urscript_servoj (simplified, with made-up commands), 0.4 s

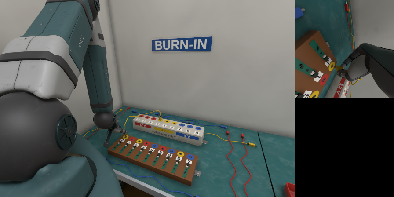R joints -45 48 135 -52 -65, 399 305 68, 70 -7 -71, -3 99 -13, 2, tips 16 35 124, 16 57 125, 6 45 63. Torso joints 713. Base. Camera 62 -236 508, 64 66 -39, 70 -71 -6
servoj([-0.7851, 0.8307, 2.3591, -0.9148, -1.1294])
rq_move(251)
set_thumb([0.016, 0.035, 0.124])
set_index([0.016, 0.057, 0.125])
set_middle([0.006, 0.045, 0.063])
set_torso([0.713])
set_base([0.000, 0.000, 0.0000])

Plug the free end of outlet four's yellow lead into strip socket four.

servoj([-0.7829, 0.8731, 2.3409, -0.9382, -1.1306])
rq_move(255)
set_thumb([0.017, 0.043, 0.121])
set_index([0.017, 0.048, 0.122])
set_middle([0.006, 0.045, 0.062])
set_base([0.000, 0.000, -0.0001])
